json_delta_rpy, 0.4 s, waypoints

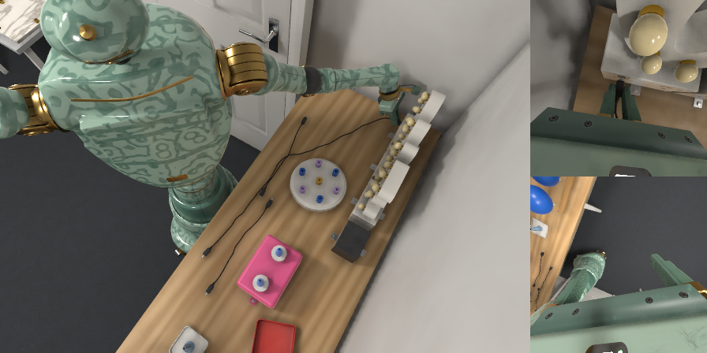R 468 -546 468, 0 0 -100, 0 -100 0, 110. L 5 797 49, 35 34 -87, 70 -71 1, 13. Base. Camera 582 181 1102, -40 7 -91, 22 98 -2

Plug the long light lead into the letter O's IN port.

{"right": {"position": {"x": 1.4, "y": 2.5, "z": 0.6}, "rotation": {"roll": -0.1, "pitch": 0.1, "yaw": 0.0}}, "left": {"position": {"x": 3.3, "y": 4.2, "z": -0.3}, "rotation": {"roll": 0.8, "pitch": -0.6, "yaw": 0.2}, "grip": 0.00}, "base": {"forward": 0.1, "left": 0.2, "turn_left": -0.1}}
